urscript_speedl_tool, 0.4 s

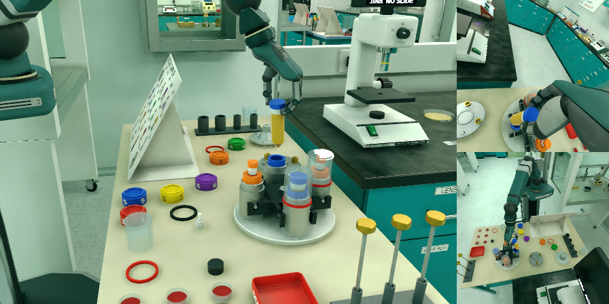R 111 245 863, -10 96 25, 83 22 -52, 26, tips 15 26 124, 21 66 125, 4 67 126. Base. Camera 485, 0 39 92, 100 0 0

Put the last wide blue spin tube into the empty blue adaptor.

speedl(in_tool([-0.006, 0.008, 0.006, 0.00, 0.00, 0.02]), a=5)
rq_move(225)
set_thumb([0.000, 0.000, 0.000])
set_index([0.000, 0.000, 0.000])
set_middle([0.000, 0.000, 0.000])
set_base([0.000, 0.000, 0.000])
